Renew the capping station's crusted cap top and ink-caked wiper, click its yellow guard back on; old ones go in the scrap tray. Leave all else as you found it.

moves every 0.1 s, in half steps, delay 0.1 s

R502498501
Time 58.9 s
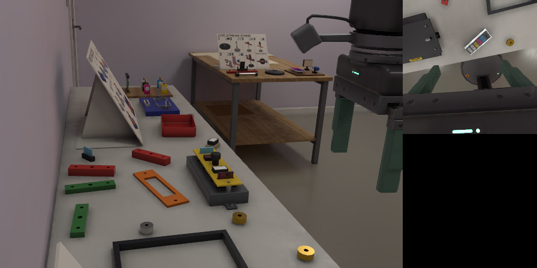C520 R553554369500600500487500599110e633459398

B501498500
B502491500
B504482500
R500500506 B507473500
B510465501
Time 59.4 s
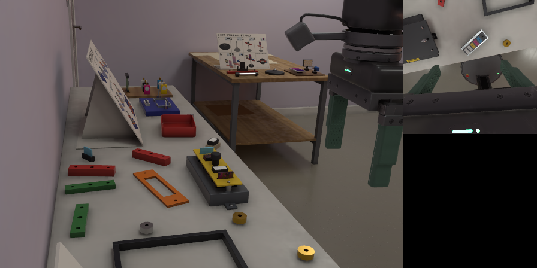C520 R551554373500600500487500599110e631459402

B511458501
B513452501
B514446500
B515441500
B516438501
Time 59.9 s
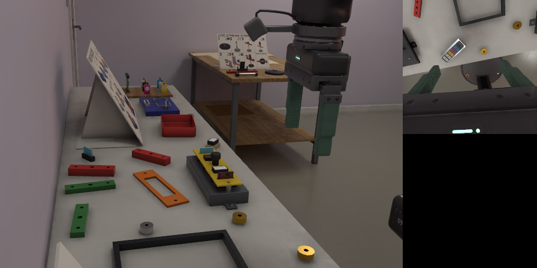C520 R542554395500600500487500599110e622459425

B518435501
B518434501
B518433501
B517434501
B516437500
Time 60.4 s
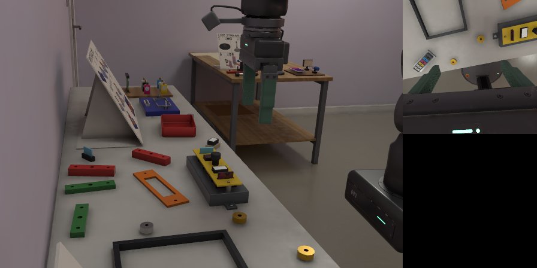C520 R526554432500600500486500599110e607459459

B515441500
B515445501
B513451501
B511457501
B509464500
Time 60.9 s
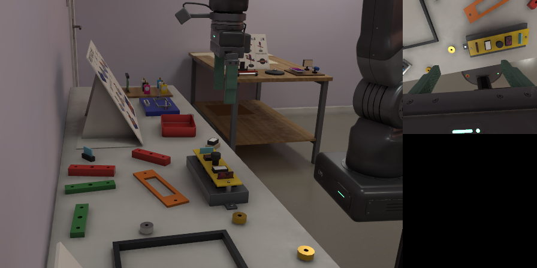C520 R514554461500600500486500599110e595459489

B508472500
B506481500
B503490500
hold
hold
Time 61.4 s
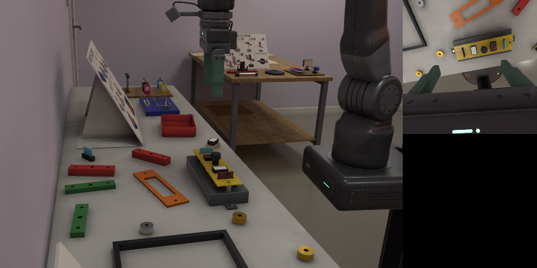C520 R509554472500600500486500599110e589459502

hold
hold
hold
R505514510500498500500
R510532519500496500500
R515550529500494500500
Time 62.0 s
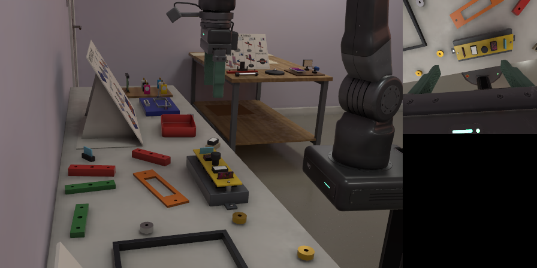C520 R510556472500600500485500599110e589459502

R519562536500492500500
R521570542500490500500
R521574542499490502500
R519572536499490502500
R516566531500492500500
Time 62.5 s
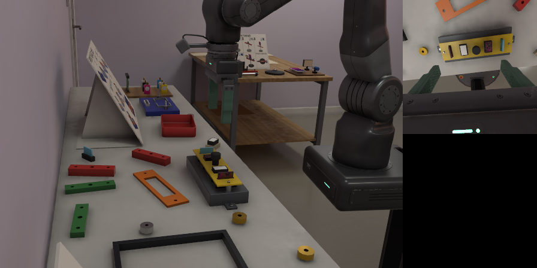C520 R515573482500600500477500597110e587459502

R510552519
R506538508
R503520503
hold
hold
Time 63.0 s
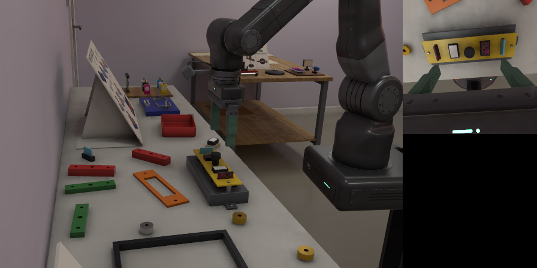C520 R517586486500600500474500597110e581461500

hold
hold
R502498501
hold
R502498501
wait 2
R494518498500500500460
R488538498500500500460
R486548497500500500460
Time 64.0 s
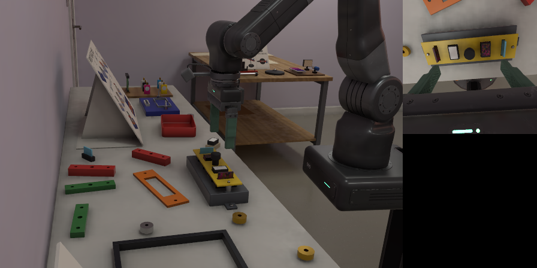C520 R516589486500600500474500597110e579462499

R488548498
R494540498
R500530500500500500460
R502516501499500502470
hold
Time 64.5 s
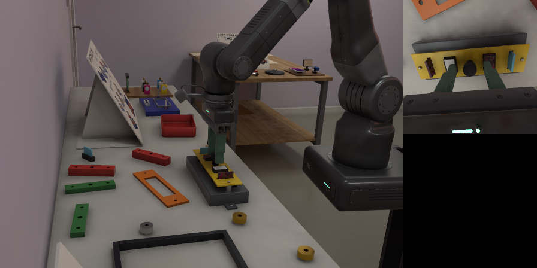C520 R514600485500600500474500597040e569467495

hold
R502498501500500500460
hold
hold
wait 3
R502482501
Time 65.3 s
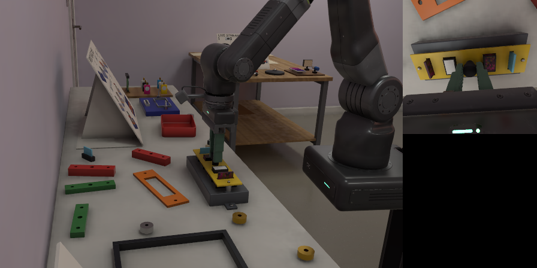C520 R514600485500600500474500597022e569467494

R504466501
R508456503
R515460505
R545476512
R575498521
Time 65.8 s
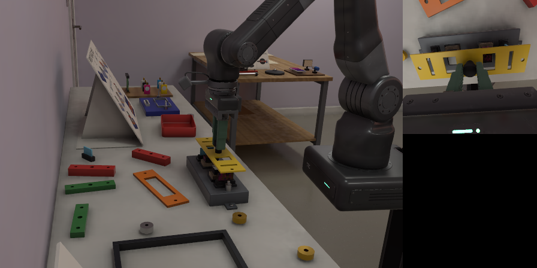C520 R516591486500600500474500597022e575464498

R581530523
R572558519
R543574511
R518572504
R504554501
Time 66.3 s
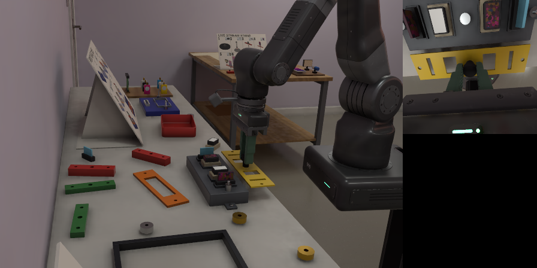C520 R533604491500600500474500597022e578463497

R500534500500500500517
R501516503
hold
R502500501
hold
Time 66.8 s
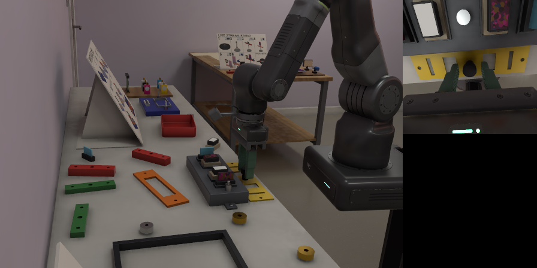C520 R533611491500600500474500597039e570467492

hold
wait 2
R502484501
R499466502
R497452501
R490446503
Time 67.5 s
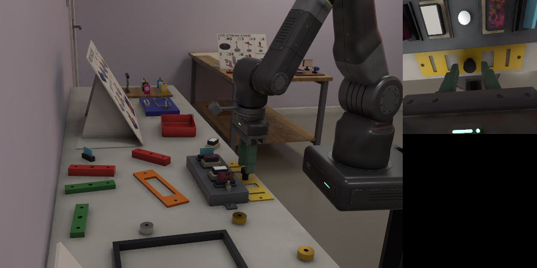C520 R533606491500600500474500597039e573465494

R466444507
R440450513500500500496
R424470515
R422490515
R438504512
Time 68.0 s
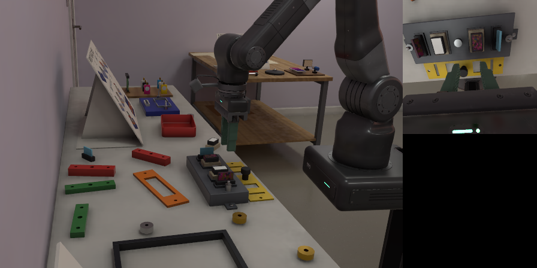C520 R519595493500600500474500597035e577462500

R461508509
R482506504
hold
hold
R502498501
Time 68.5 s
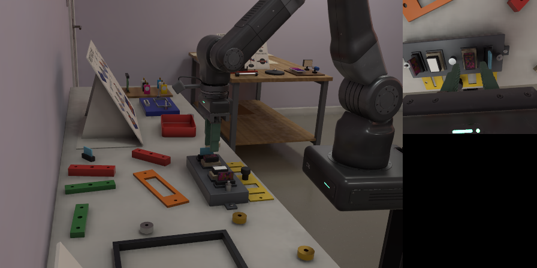C520 R511596495500600500474500597035e570466500

R502500501
R502516501
R502532501
R502534501
R502528501
R502516501
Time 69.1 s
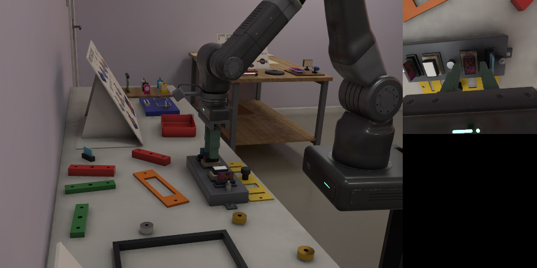C520 R511601495500600500474500597035e566468498

hold
hold
R502498501500500500464
hold
hold
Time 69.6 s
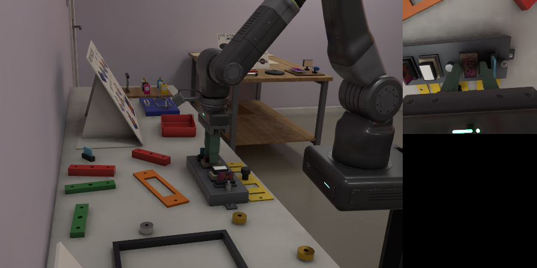C520 R511604495500600500474500597035e564469497

hold
hold
hold
R502480501
R501460504
R496444522500496500500
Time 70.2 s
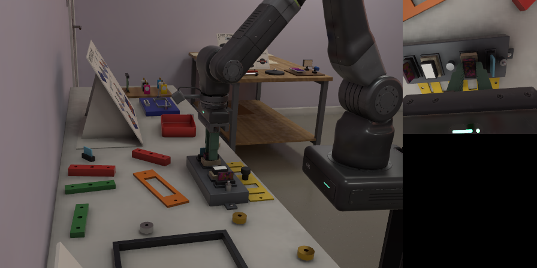C520 R511601495500600500474500597021e565468498

R490442545500494500500
R480458574500492500500
R473480592500490500500
R470494602500488500500
R469498604502488501500
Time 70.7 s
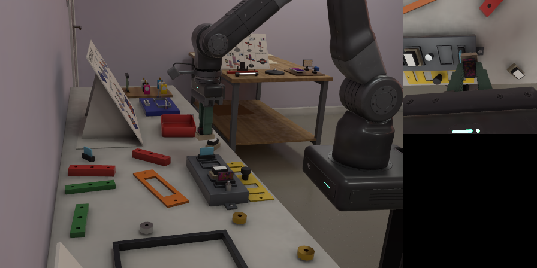C520 R506590512500600499467501594021e570464507

R469500604502488501500
R471500604502488501500
R471500604502488501500
R472500602502488501500
R470498602502488501500
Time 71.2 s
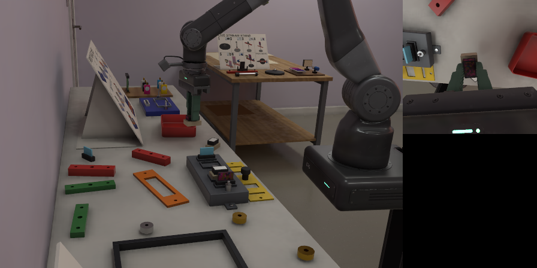C520 R497591541500600499456501590021e562468519

R470498602502488501500
R472500602502488501500
R472502601502490501500
R473514592500490500500
R477528581500490500500
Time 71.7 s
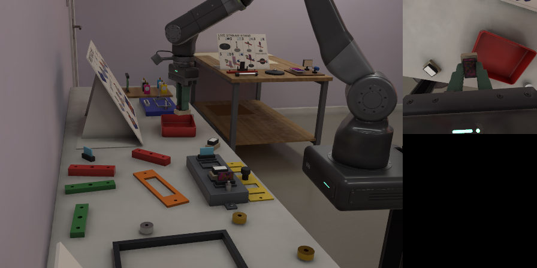C520 R489591569500600500447500585021e554474532

R486536552502494501500
R496536522
R501522503
hold
hold
